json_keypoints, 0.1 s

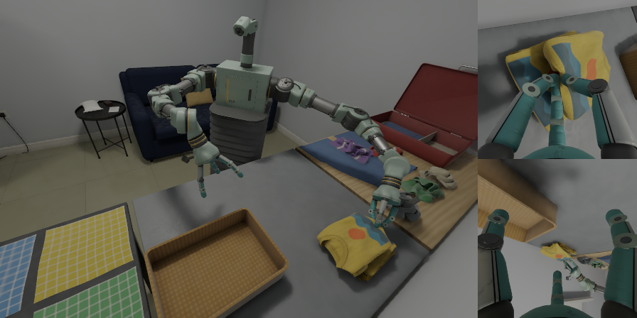R 611 67 985, 8 52 -85, -88 43 18, 142, tips 0 -82 147, 71 41 147, -71 41 146. L 553 664 892, 72 -17 -67, 52 -50 69, 0, tips 0 14 146, 6 0 149, -3 -3 148. Base. Camera 1117 225 1492, -78 -15 -61, -25 96 8
{"right": {"points": [601.5, 3.7, 1087.0, 682.6, 31.8, 970.4, 539.2, 101.3, 1000.0], "thumb": [0.0, -82.4, 147.0], "index": [71.2, 41.0, 146.7], "middle": [-70.8, 40.9, 146.4]}, "left": {"points": [466.5, 684.0, 972.6, 558.3, 658.5, 899.0, 547.8, 668.5, 885.2], "thumb": [0.0, 14.1, 146.4], "index": [5.7, -0.3, 148.9], "middle": [-3.0, -3.0, 148.3]}, "base": [0.0, 0.0, 0.000]}

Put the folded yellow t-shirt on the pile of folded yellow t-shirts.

{"right": {"thumb": [0.0, -81.9, 146.7], "index": [70.5, 40.5, 146.6], "middle": [-70.4, 40.9, 147.0]}, "left": {"points": [454.7, 695.0, 962.4, 560.3, 656.3, 908.4, 525.7, 689.2, 860.0], "thumb": [0.0, -15.9, 126.1], "index": [-34.9, 19.8, 108.1], "middle": [34.4, 20.1, 107.9]}}
